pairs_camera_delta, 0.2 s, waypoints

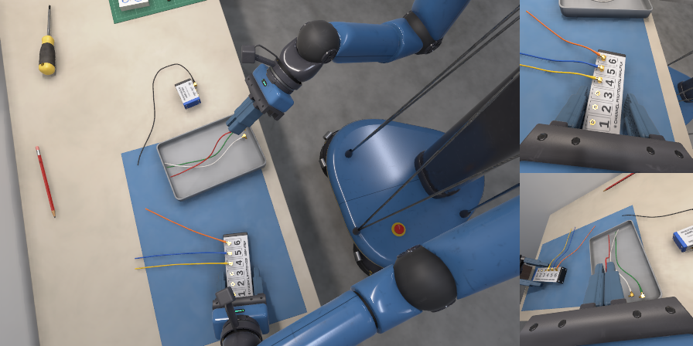R -48 -96 802, -68 61 41, -34 -76 55, 5. L -40 209 791, -7 -46 88, 99 -11 2, 58. Camera 840, -1 -30 -96

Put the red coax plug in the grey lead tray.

R: position x=+0 y=+14 z=+48 rotation rx=+0.0 ry=+0.0 rz=+0.1 grip=-5 | L: position x=+0 y=+0 z=+0
